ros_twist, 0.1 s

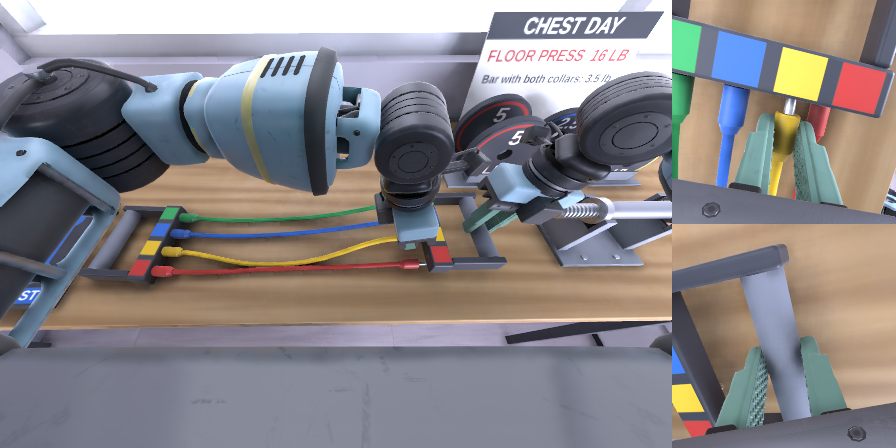R 428 -256 54, 1 19 -98, 1 -98 -19, 26. L 406 -125 53, 0 -25 -97, -100 -2 0, 16. Base. Head 0 57. Camera 215 0 392, 54 0 -84, 0 -100 0

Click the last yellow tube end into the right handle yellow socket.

right_twist: {linear: {x: 0.000, y: 0.000, z: 0.000}, angular: {x: 0.00, y: 0.00, z: 0.00}}
right_gripper: {position: 0.001}
left_twist: {linear: {x: 0.000, y: 0.000, z: 0.000}, angular: {x: 0.00, y: 0.00, z: 0.00}}
left_gripper: {position: 0.000}
cmd_vel: {linear: {x: 0.000, y: 0.000}, angular: {z: 0.00}}
head: {pan: 0.00, tilt: 0.00}
